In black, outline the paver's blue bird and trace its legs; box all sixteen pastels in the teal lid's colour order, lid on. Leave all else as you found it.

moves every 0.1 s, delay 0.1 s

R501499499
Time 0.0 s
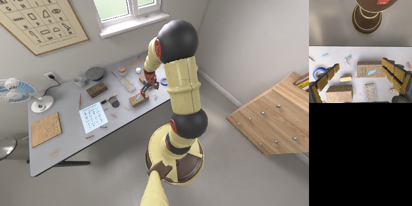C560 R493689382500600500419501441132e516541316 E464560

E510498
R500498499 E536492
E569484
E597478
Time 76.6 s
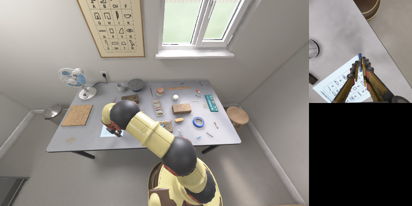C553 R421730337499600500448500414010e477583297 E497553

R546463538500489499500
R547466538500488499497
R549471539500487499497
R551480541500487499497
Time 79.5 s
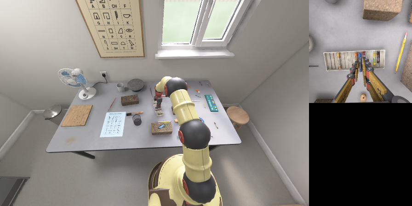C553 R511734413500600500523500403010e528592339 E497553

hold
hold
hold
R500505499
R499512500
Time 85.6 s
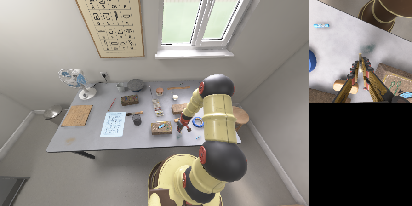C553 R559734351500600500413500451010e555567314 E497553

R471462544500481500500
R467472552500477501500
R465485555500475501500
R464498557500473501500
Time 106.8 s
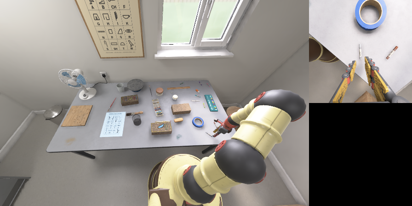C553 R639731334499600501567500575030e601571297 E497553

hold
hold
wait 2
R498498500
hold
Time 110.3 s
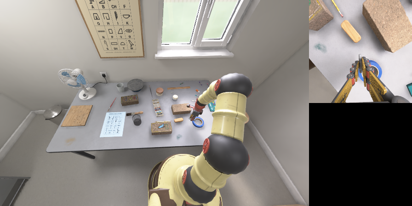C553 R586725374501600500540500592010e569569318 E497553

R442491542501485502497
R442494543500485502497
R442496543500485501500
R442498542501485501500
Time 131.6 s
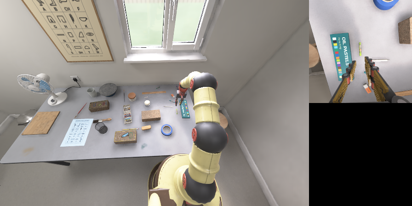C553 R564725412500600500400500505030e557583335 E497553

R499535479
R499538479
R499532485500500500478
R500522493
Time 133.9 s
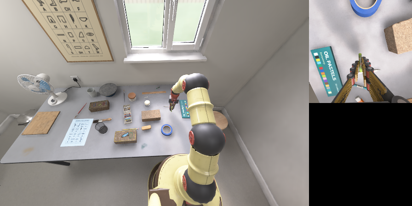C553 R540728404501600500402501521010e542580333 E497553

R434483497500519501500
R433489497500520501500
R432495497499521501500
R432498497500522501500
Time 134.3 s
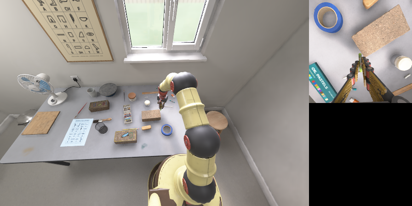C553 R516722403501600500410501544010e531578330 E497553

R432499496500522501500
R432498496500522501500
R432498496500522501500
R432499497500522501500
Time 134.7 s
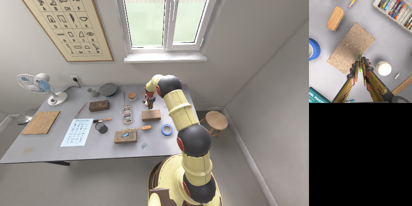C553 R488722402501600500428501570010e516582329 E497553

R432499497500521501500
R433501497500520501500
R435508496501518501500
R438516496501516501500
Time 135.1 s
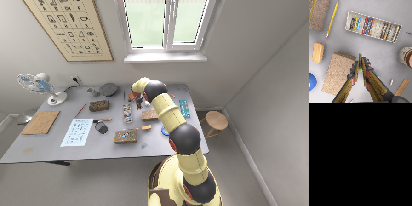C553 R459722401501600499452501588010e502589329 E497553

R445519496501513501500
R453518498501511501500
R464514498501508502500
R472510498500505502500
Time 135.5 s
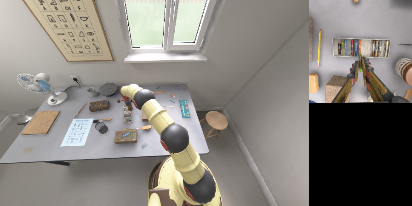C553 R434731400501600500472500596010e487606329 E497553

R482506498500503501500
R489503499
hold
R499498499501501501500
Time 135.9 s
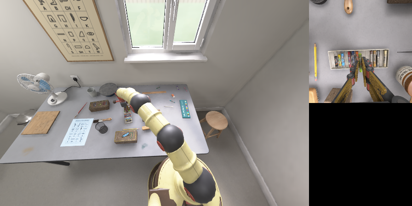C553 R427734399500600500476500597010e484611329 E497553

R501498499
hold
hold
hold
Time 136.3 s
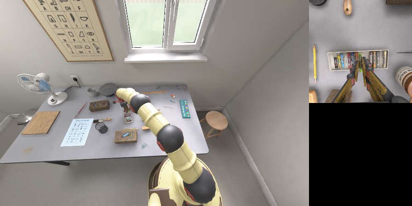C553 R426734399500600500477500597010e484610329 E497553

R502498500
hold
hold
hold
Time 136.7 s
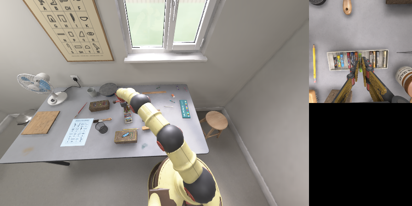C553 R427734400500600500477500597010e484610329 E497553

R502505498
R502511498
R502514498
R501509500500500500510
R501504499500500500505
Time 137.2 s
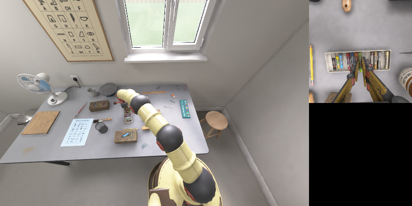C553 R427738400500600500477500597010e484613329 E497553

hold
R501497499
hold
hold
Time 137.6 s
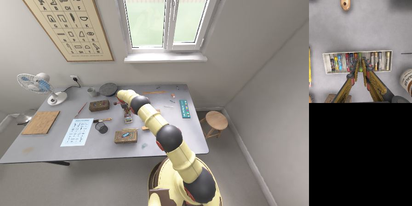C553 R427740400500600500477500597014e483614329 E497553

hold
hold
R504491499
R510484501500500500515
R525477506500502500500
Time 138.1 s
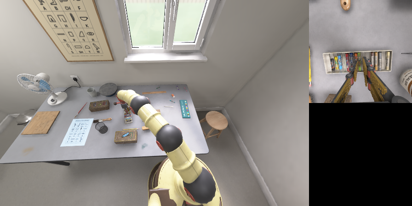C553 R428738400500600500477500597015e485612329 E497553

R541476510500504500500
R555477515500507500500
R561479516500508500500
R564481517499510500500
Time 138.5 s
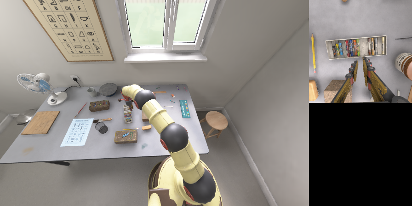C553 R442731404500600501482499598018e492603331 E497553

R564480517500511500500
R565483517500512499500
R566487517500512499500
R566493518499513499500
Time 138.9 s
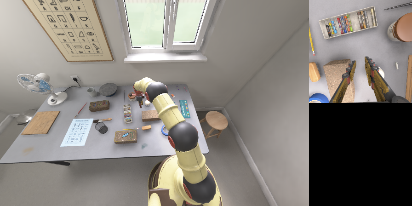C553 R471723412499600501500499600030e510592334 E497553

R567497518499514499500
R566501518500514499500
R566503517500514499500
R566504517500513499500
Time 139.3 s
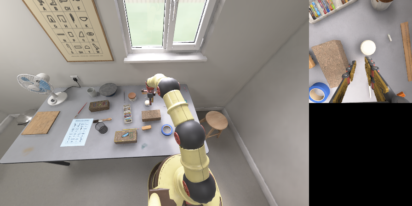C553 R498723420499600500519500598030e524591339 E497553

R567505518500513499500
R566506518501513500500
R566506517501513500500
R565505517501511499500
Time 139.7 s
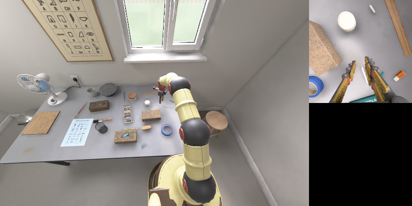C553 R521726427499600500535501594030e535594342 E497553

R563505517500510499500
R557504515500508499500
R550504513501507499500
R539502510501505499500
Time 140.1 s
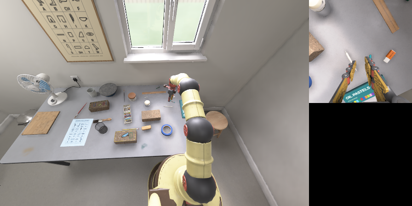C553 R549729434499600499550501587030e550602347 E497553

R530501507501503500500
R520500505
R513500502500501499500
R506499501
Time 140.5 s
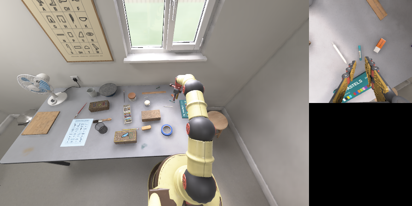C553 R560730437499600500553501585030e555604348 E497553

hold
hold
hold
hold
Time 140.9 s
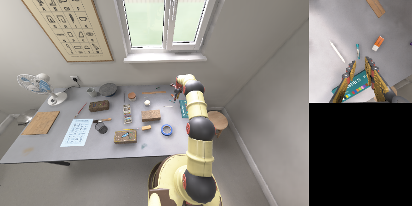C553 R562730438500600500554500584030e556605348 E497553

hold
R499498498
hold
hold
hold
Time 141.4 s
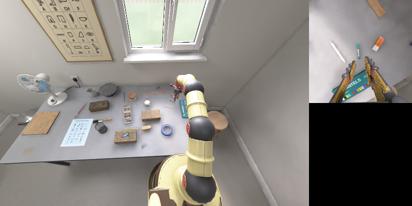C553 R561730438500600500554500584030e555605348 E497553

R496502500
R491507501500498500500
R484515503500496500500
R481520505501495500500
R484521504501496501500
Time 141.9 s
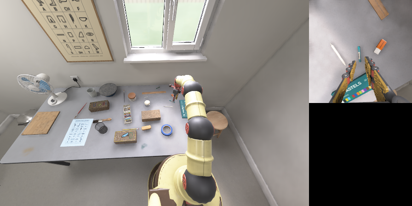C553 R557735439500600499551500586030e552610350 E497553

R491519501501498501477
R497513499
R500508499
hold
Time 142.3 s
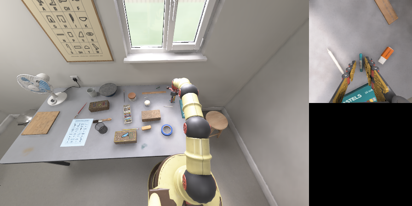C553 R553743440500600500548500588028e551615351 E497553

R501500498
hold
hold
hold
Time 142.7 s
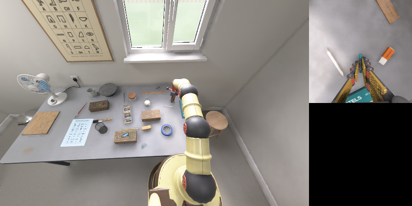C553 R553743440499600500548500587010e551616351 E497553

R497491498500500500497
R491482497500500500497
R476472495500498500497
R460468491500495500497
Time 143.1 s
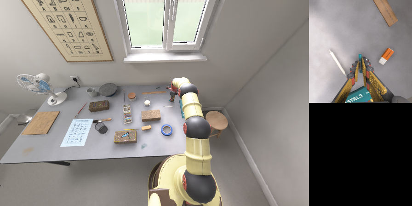C553 R549738439499600500548500588010e549610350 E497553

R443471488501492500497
R435478486501491500497
R431483485501490500497
R431484486501489500497
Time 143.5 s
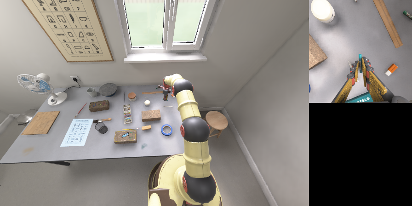C553 R524728434500600502536498593010e536600346 E497553

R431484485501488500497
R431485484501487501497
R431488484501486501497
R431492485501486501500
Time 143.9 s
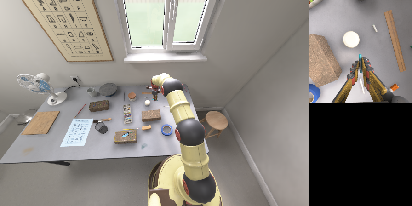C553 R495723428500600504519496598010e521596341 E497553

R430496485501486500497
R430499485502487500500
R431502485502487500497
R432505485502487501500
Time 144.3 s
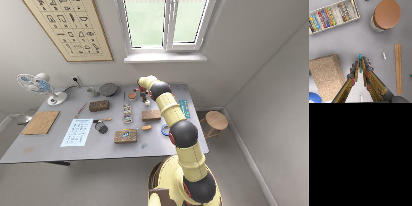C553 R466723423500600506499494600010e506599337 E497553

R433511485502488501497
R435515486502489501500
R440516487501491500497
R447513488501493501497
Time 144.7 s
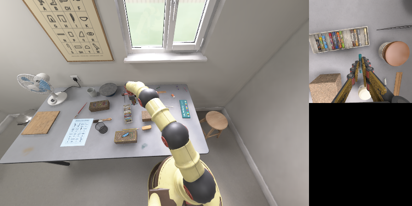C553 R439729417499600508483492598010e491610334 E497553

R458510490501495501497
R469507492501496501500
R480504494
R488502497501499501500
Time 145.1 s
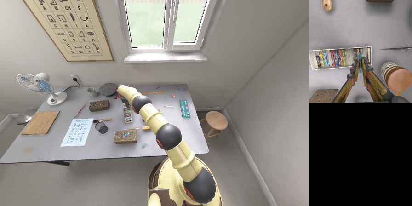C553 R425733414499600508478492597010e485618333 E497553

R495499498
hold
hold
hold
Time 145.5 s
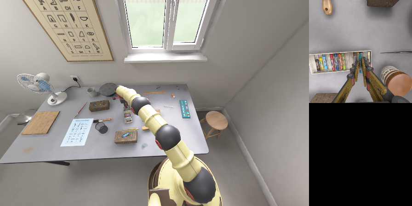C553 R423734414498600509478491597010e483620332 E497553

hold
hold
R502498499
R503497499
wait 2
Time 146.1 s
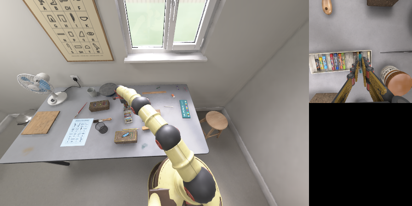C553 R423734414498600509478491597010e484620332 E497553

hold
R499501503
R498504508500499500500
R498508511500499500497
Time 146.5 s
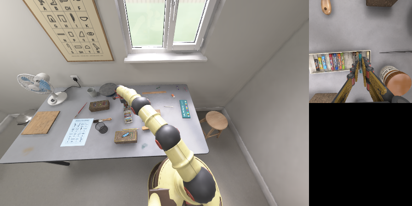C553 R422735416498600509477491597010e483624333 E497553

R498510512
R499509507
R500507501500500500510
R501501498501500501505
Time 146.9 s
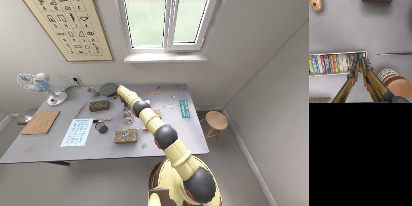C553 R421739420498600508477492597010e483634335 E497553

hold
hold
R502498498500500500500
hold
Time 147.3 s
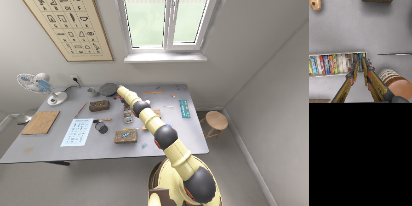C553 R421740420498600509477491597015e483633335 E497553

hold
hold
hold
hold
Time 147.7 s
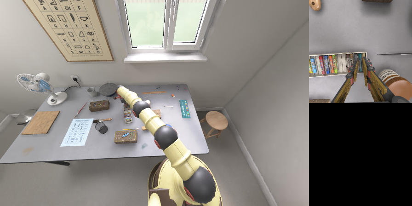C553 R421740420498600509477491597015e483633335 E497553

hold
R503490499
R507481502500500500507
R516467508500500501500
R527459513500499502500
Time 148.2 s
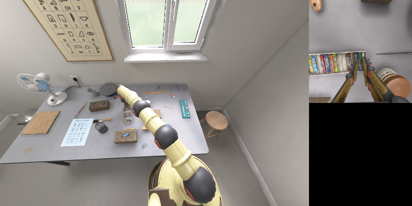C553 R423735421498600509477491597015e485628335 E497553

R537452521500498504500
R544452525500498504500
R548455528500498505500
R549458529500498505500
